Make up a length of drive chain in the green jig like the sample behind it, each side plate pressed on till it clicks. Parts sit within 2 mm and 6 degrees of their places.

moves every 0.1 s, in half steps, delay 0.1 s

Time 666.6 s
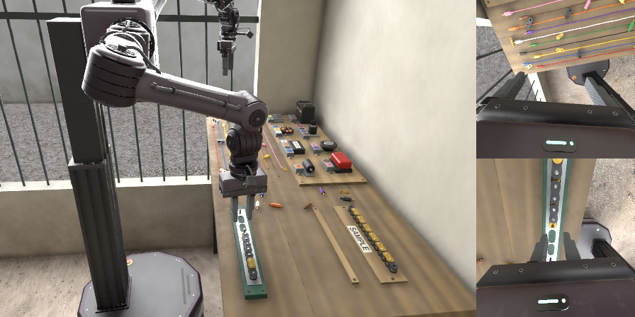C526 R503637439500600499404500471027e445539403 L490582621500600500483500401110e423500651

R479498619502484501500
R478498621500484500500e590504532
R481498620500484500500e599500544
R483498619500484500500
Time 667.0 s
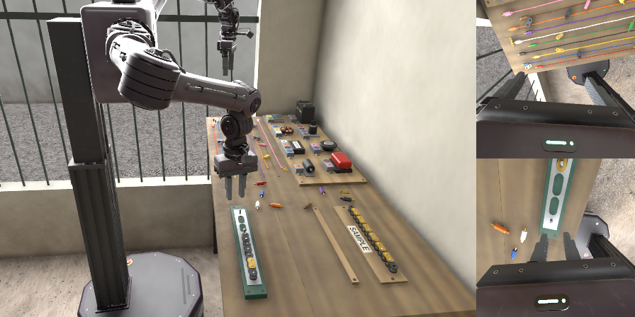C526 R498637465500600500409500459027e461541409 L490582620500600500483500401110e423500651

R479500619500484500500
R479500619502484501500
R479500618502484501500e594506597
R479498618502484501500e590490610
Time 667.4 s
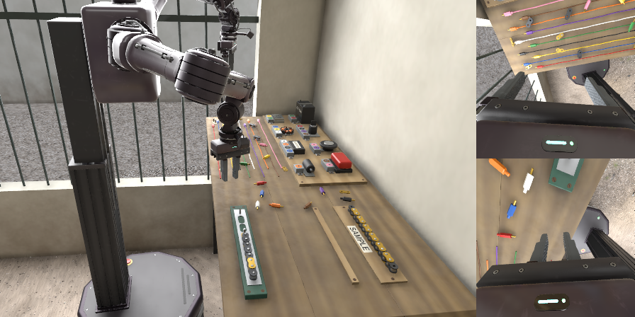C526 R494637492500600500414500448027e483543424 L490583621500600500483500401110e423500651

R479498611500484500500e578482619
R481502599500486500500e559484613
R485506583500488500500e540498596
R487510570503490499500e524510573
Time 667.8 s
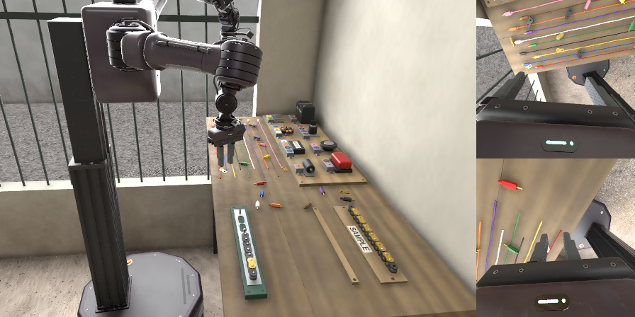C526 R490637516500600499421499439027e500540449 L490583621500600500483500401110e423500651

R488516553503492499500
R494520538502492501500
R496518520
R498514506500498500500
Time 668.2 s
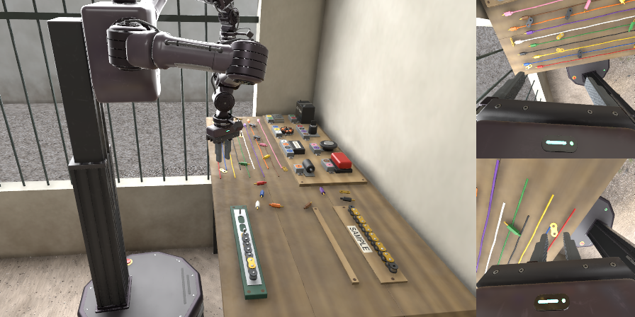C526 R488641529500600500425500434027e503543463 L490583621500600500483500401110e423500651

R498508499
hold
hold
hold
hold
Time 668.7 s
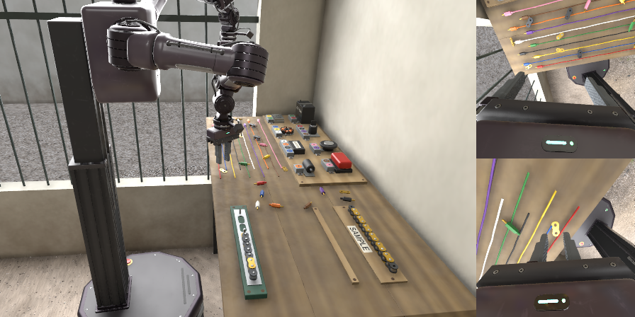C526 R488643530500600500426500433027e503544465 L490583621500600500483500401110e423500651

R499500496
R500500494
hold
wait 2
R499512497
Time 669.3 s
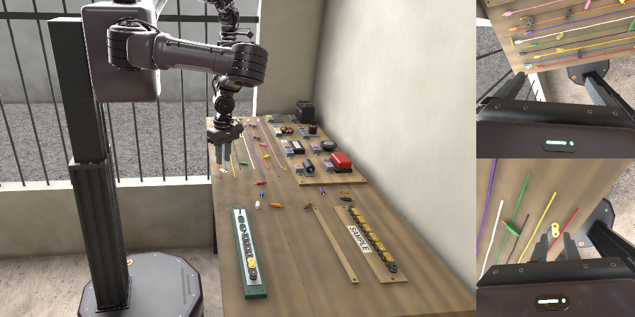C526 R488643530500600500426500433027e503544464 L490583621500600500483500401110e423500651

R499526497
R499532497
R499532497
R498526499
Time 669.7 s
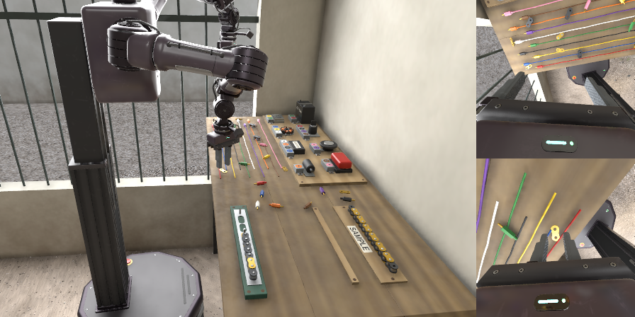C526 R488648530500600500426500433027e503548465 L490583621500600500483500401110e423500651

R496518499
R499508497
R499502497
hold
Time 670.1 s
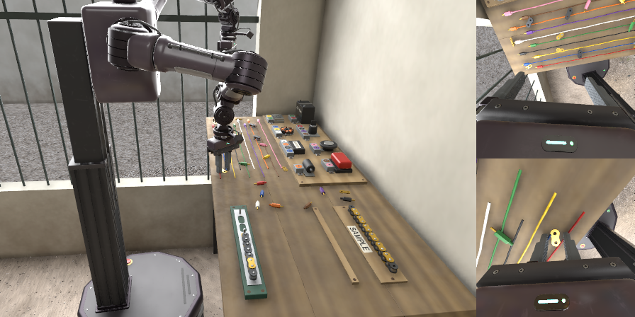C526 R488652530500600500426500433027e503550465 L490583621500600500483500401110e423500651

R499500497500500500473
hold
hold
hold
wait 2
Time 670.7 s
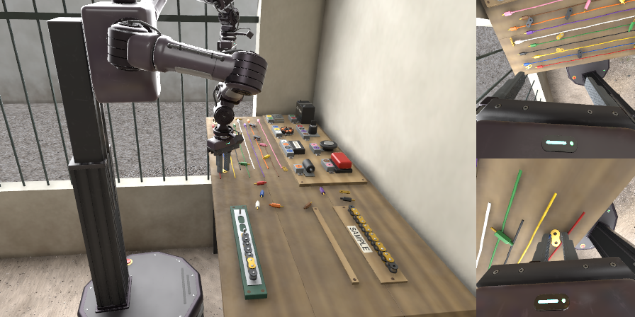C526 R488652530500600500426500433016e503550465 L490583621500600500483500401110e423500651

hold
hold
R498474499
R498448493
R504436463501506498500e496456454
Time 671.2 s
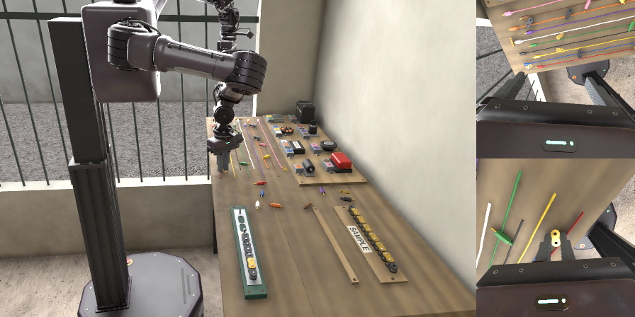C526 R488650530500600500426500433015e503549465 L490583621500600500483500401110e423500651

R508436431500514500500
R514456401500518500500
R517480381500518500500
R517494373500518500500
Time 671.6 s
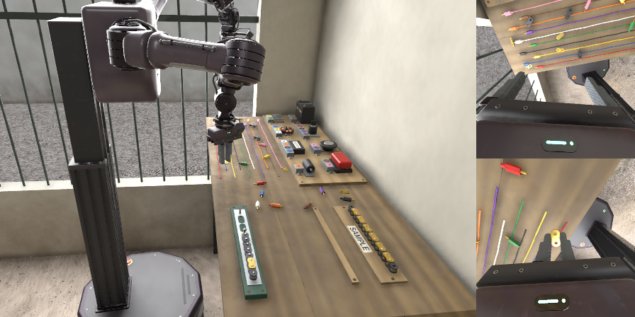C526 R490637516500600500420500440015e499540449 L489583621500600500483500401110e423500651

R519498374500518500500e421486385
R519500375500518500500
R518500377498518499500
R517500375498518499500
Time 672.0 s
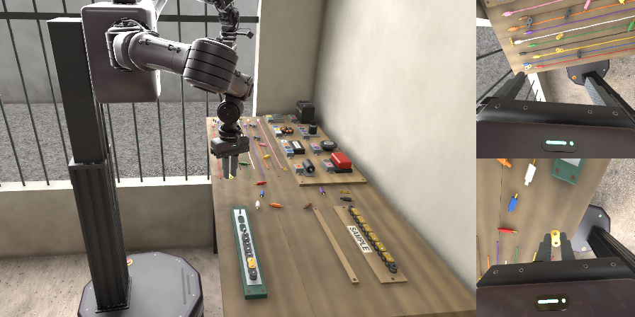C526 R496637485500600501412501453015e476538417 L490582621500600500483500401110e423501651

R517500373500518500500
R517498375500520500500
R517498375498520499500
R519500375498518499500
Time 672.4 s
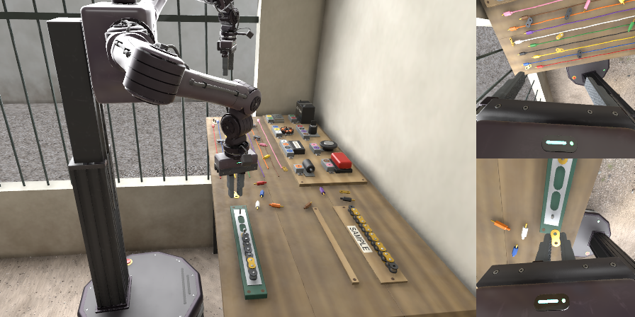C526 R500637458500600501406500466015e453539405 L490582620500600500483500401110e423500651

R517500379498516499500
R515498385498516499500
R515500393500516500500
R512504407500514500500
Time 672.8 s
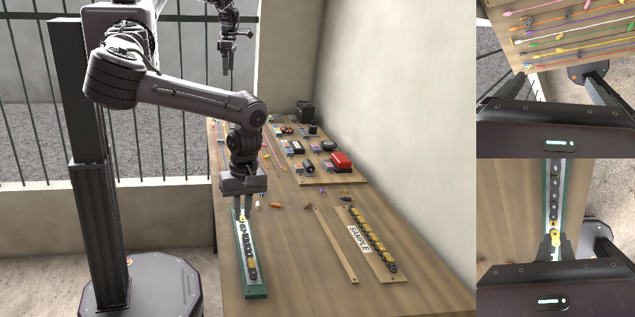C526 R504637431500600500402500478015e441540403 L490582620500600500483500401110e423500651

R512506422498512499500
R508510439498510499500
R506514458498508499500
R502516475
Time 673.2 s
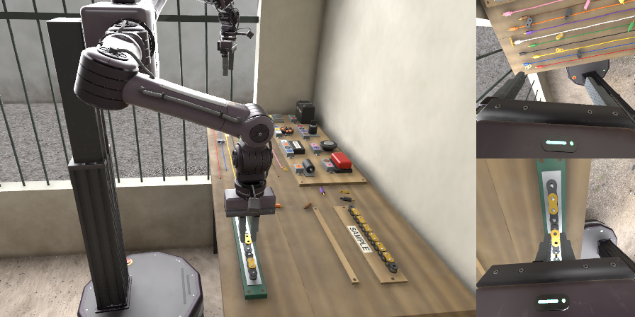C526 R507639416500600501401500486015e441539403 L490582620500600500483500401110e423500651

R499514491500502500500
R498508499500502500500
hold
hold
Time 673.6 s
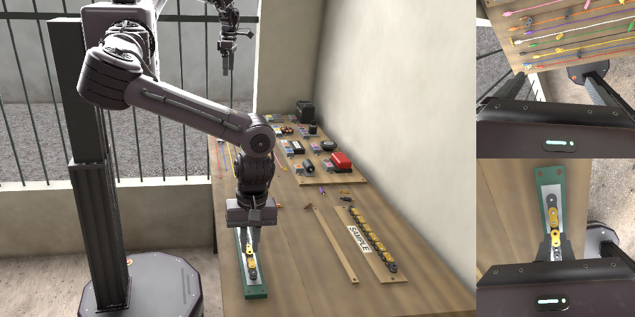C526 R508642412500600500401500488015e442539403 L490582620500600500483500401110e423500651

hold
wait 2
R498496506
hold
hold
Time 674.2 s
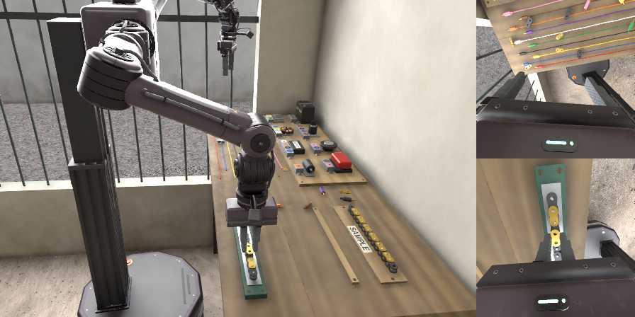C526 R508642413500600500401500488015e442539403 L490582620500600500483500401110e423500651

hold
R497500501
R497502501
R497504501
R499506502
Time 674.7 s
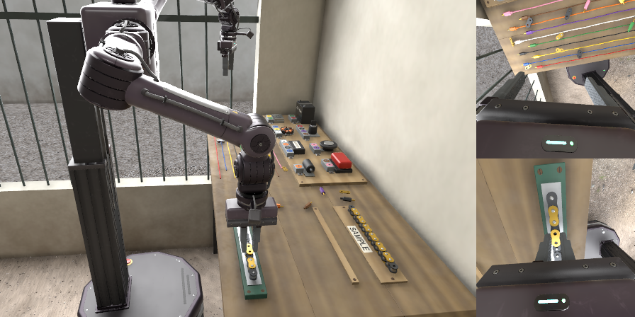C526 R508642413500600500401500488015e442539403 L490582620500600500483500401110e423500651

R497506501
R497506501
R497506501
hold
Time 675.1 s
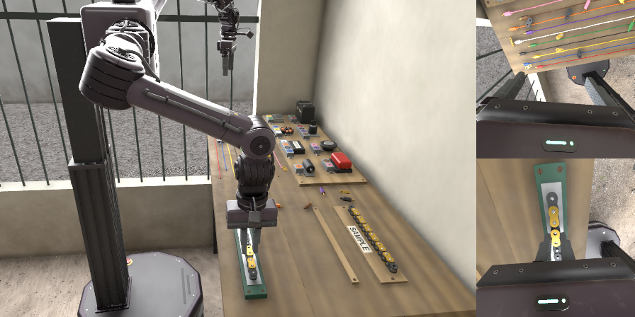C526 R508643413500600500401500489015e443539403 L489582620500600500483500401110e423500651

hold
hold
R497498501
hold
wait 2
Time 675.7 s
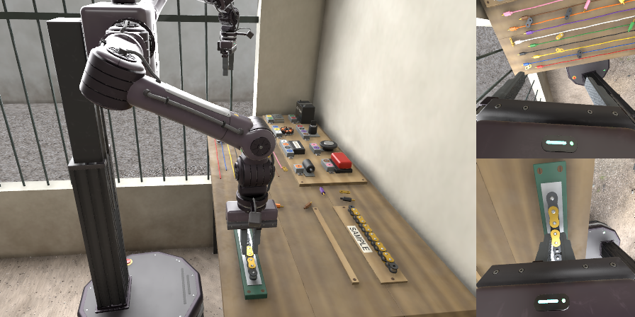C526 R508644413500600500401500488015e443540403 L490582620500600500483500401110e423500651

R497498501500500500510
R497498501500500500507
hold
hold
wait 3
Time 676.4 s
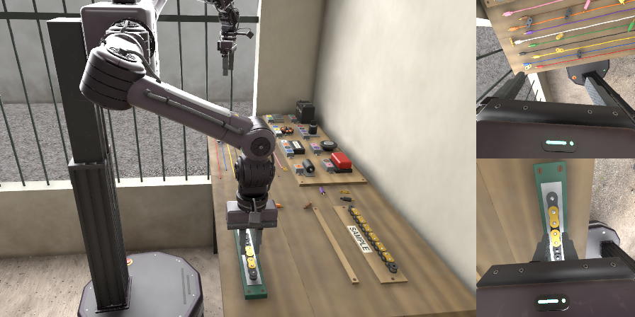C526 R508644413500600500401500488022e443540403 L490582620500600500483500401110e423500651

R497492501
R497486501500500500488
R497488503
hold
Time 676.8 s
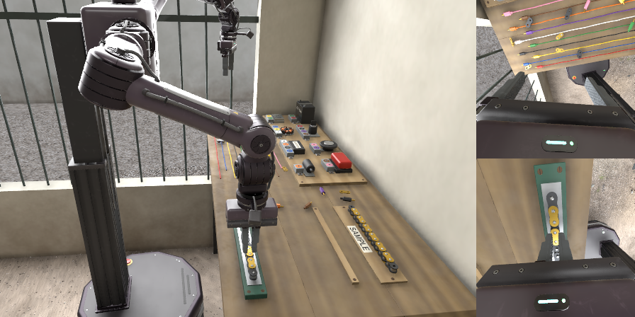C526 R508642413500600500401500488010e443539403 L490582620500600500483500401110e423500651

R499500502
R499506502
R497510501
R497514501
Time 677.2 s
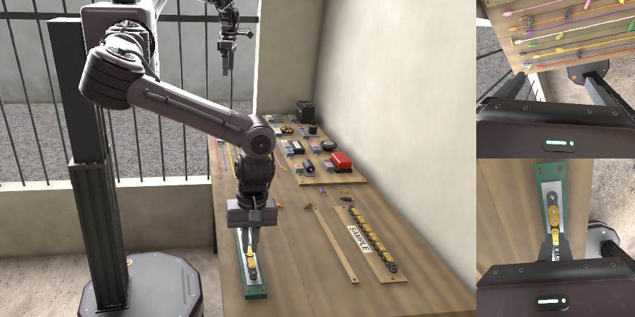C526 R508643413500600500401500488010e443539403 L490582620500600500483500401110e423500651

R497518501
R496526501
R496528499
hold
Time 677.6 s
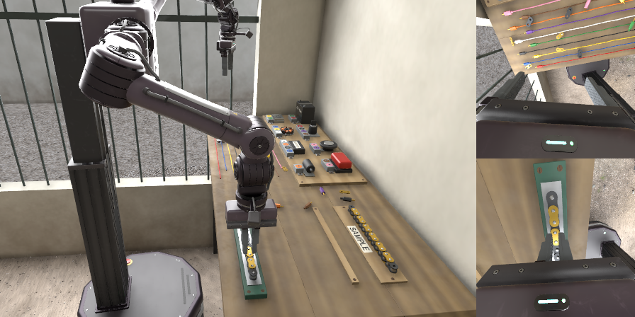C526 R508644413501600499401501489010e444539403 L489582621500600500483500401110e423500651

hold
hold
hold
R497502501502502501500
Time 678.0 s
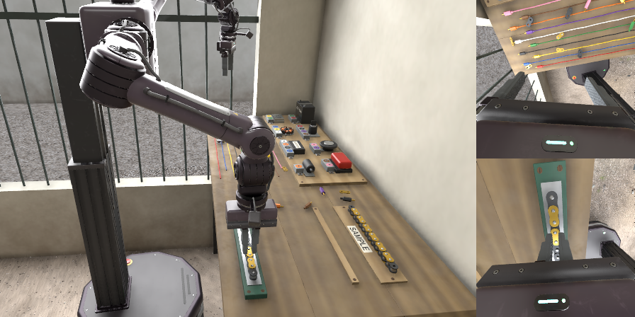C526 R508644413500600500401500489010e444539403 L489583621500600500483500401110e424500651

R499480508500506500503
R511464542500516500500
R519458580501528498505
R528472606501534498500
